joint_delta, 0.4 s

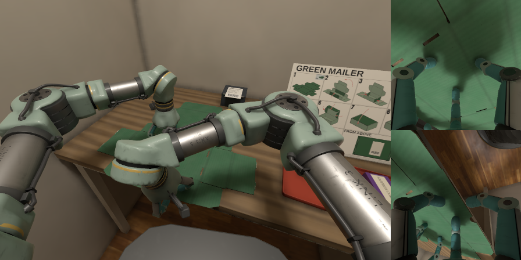R joints 96 -11 -94 110 -141 119 150, 358 121 811, 34 -6 -94, -31 94 -17, 41, tips 0 -29 133, 24 14 132, -25 14 133. L joints 94 31 -92 83 -122 111 6, 561 182 818, -1 0 -100, 98 -18 -1, 82, tips 0 49 147, 43 -24 147, -42 -24 147. Torso joints 202. Base. Head 8 38. Camera 106 13 1250, 77 11 -62, 14 -99 0

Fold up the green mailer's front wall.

R490513488485494482485500t500500499i501500500m500500500 L481505502511491480517499t500500500i494500502m497501502 B500500500 E501500
